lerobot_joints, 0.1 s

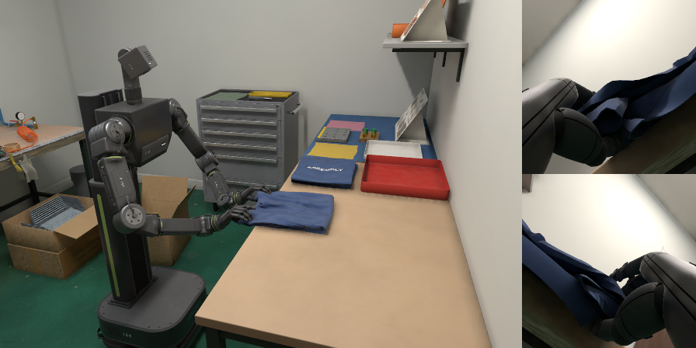R joints 24 25 -66 81 -94 -67 125, 568 -101 807, 98 0 -22, 22 0 98, 32, tips 13 24 105, 18 88 105, 4 51 106, -11 51 103, -23 52 92. L joints 22 24 -63 81 -97 -65 125, 569 98 807, 98 0 -22, -22 0 -98, 7, tips 15 -37 101, 18 -59 104, 3 -56 106, -10 -54 103, -23 -55 92. Torso joints 667. Base. Camera 1020 -1294 1496, -30 88 -37, 95 31 -2
{"right_j1.pos": 24.0, "right_j2.pos": 25.2, "right_j3.pos": -66.3, "right_j4.pos": 81.1, "right_j5.pos": -94.5, "right_j6.pos": -66.8, "right_j7.pos": 125.0, "right_grip.pos": 40, "right_thumb_x.pos": 13.1, "right_thumb_y.pos": 24.5, "right_thumb_z.pos": 104.8, "right_index_x.pos": 17.6, "right_index_y.pos": 87.5, "right_index_z.pos": 104.7, "right_middle_x.pos": 3.6, "right_middle_y.pos": 50.6, "right_middle_z.pos": 105.8, "right_ring_x.pos": -10.5, "right_ring_y.pos": 50.5, "right_ring_z.pos": 102.7, "right_little_x.pos": -23.4, "right_little_y.pos": 51.7, "right_little_z.pos": 91.8, "left_j1.pos": 22.0, "left_j2.pos": 23.9, "left_j3.pos": -62.9, "left_j4.pos": 80.8, "left_j5.pos": -97.0, "left_j6.pos": -64.7, "left_j7.pos": 125.3, "left_grip.pos": 9, "left_thumb_x.pos": 14.7, "left_thumb_y.pos": -37.4, "left_thumb_z.pos": 101.2, "left_index_x.pos": 17.7, "left_index_y.pos": -58.9, "left_index_z.pos": 104.4, "left_middle_x.pos": 2.7, "left_middle_y.pos": -55.9, "left_middle_z.pos": 106.0, "left_ring_x.pos": -10.4, "left_ring_y.pos": -54.5, "left_ring_z.pos": 102.7, "left_little_x.pos": -23.4, "left_little_y.pos": -55.4, "left_little_z.pos": 91.7, "t1.pos": 666.8, "forward.pos": 0.0, "left.pos": 0.0, "turn_left.pos": 0.0}

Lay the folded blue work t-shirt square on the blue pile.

{"right_j1.pos": 23.7, "right_j2.pos": 25.4, "right_j3.pos": -66.3, "right_j4.pos": 81.7, "right_j5.pos": -94.5, "right_j6.pos": -67.0, "right_j7.pos": 124.7, "right_grip.pos": 31, "right_thumb_x.pos": 12.1, "right_thumb_y.pos": 29.4, "right_thumb_z.pos": 103.8, "right_index_x.pos": 17.5, "right_index_y.pos": 87.6, "right_index_z.pos": 105.3, "right_middle_x.pos": 3.6, "right_middle_y.pos": 44.7, "right_middle_z.pos": 104.7, "right_ring_x.pos": -10.5, "right_ring_y.pos": 45.1, "right_ring_z.pos": 101.6, "right_little_x.pos": -23.4, "right_little_y.pos": 46.8, "right_little_z.pos": 91.8, "left_j1.pos": 21.8, "left_j2.pos": 24.0, "left_j3.pos": -62.9, "left_j4.pos": 81.2, "left_j5.pos": -96.9, "left_j6.pos": -64.8, "left_j7.pos": 125.1, "left_grip.pos": 0, "left_thumb_x.pos": 15.5, "left_thumb_y.pos": -49.7, "left_thumb_z.pos": 95.4, "left_index_x.pos": 17.6, "left_index_y.pos": -52.7, "left_index_z.pos": 102.7, "left_middle_x.pos": 3.3, "left_middle_y.pos": -45.9, "left_middle_z.pos": 102.4, "left_ring_x.pos": -10.4, "left_ring_y.pos": -53.0, "left_ring_z.pos": 102.1, "left_little_x.pos": -23.4, "left_little_y.pos": -55.2, "left_little_z.pos": 91.7, "t1.pos": 666.8, "forward.pos": 0.0, "left.pos": 0.0, "turn_left.pos": 0.0}
